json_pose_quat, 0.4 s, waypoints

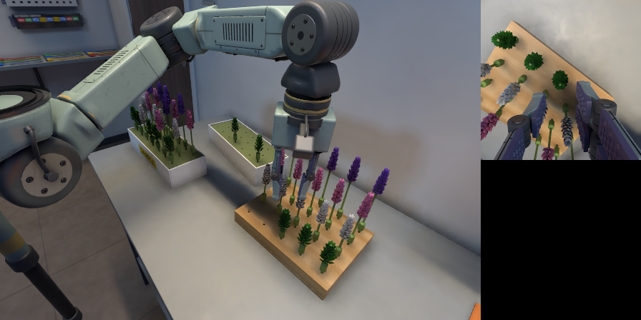R 575 -244 179, 0 0 -100, -65 76 0, 32. Base. Camera 297 -447 461, 51 64 -56, 79 -61 2
{"arm": {"position": [0.575, -0.244, 0.179], "rotation": [0.000, 0.350, -0.937, -0.002], "gripper": 0.032}, "base": [0.000, 0.000, 0.000]}

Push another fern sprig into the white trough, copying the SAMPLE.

{"arm": {"position": [0.576, -0.245, 0.114]}}
